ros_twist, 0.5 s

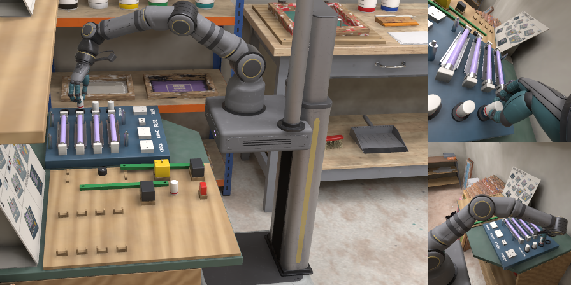R 602 -27 82, 0 0 -100, 57 82 0, 14, tips 13 25 104, 18 52 105, 3 52 104. Base. Camera 573 1986 969, -18 -87 -46, -98 18 5

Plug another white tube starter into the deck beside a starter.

twist: {linear: {x: 0.004, y: -0.001, z: -0.025}, angular: {x: 0.00, y: -0.02, z: 0.00}}
gripper: {position: 0.000}
thumb: {thumb_x: 0.000, thumb_y: 0.000, thumb_z: 0.000}
index: {index_x: 0.000, index_y: 0.000, index_z: 0.000}
middle: {middle_x: 0.000, middle_y: 0.000, middle_z: 0.000}
cmd_vel: {linear: {x: 0.000, y: 0.000}, angular: {z: 0.000}}
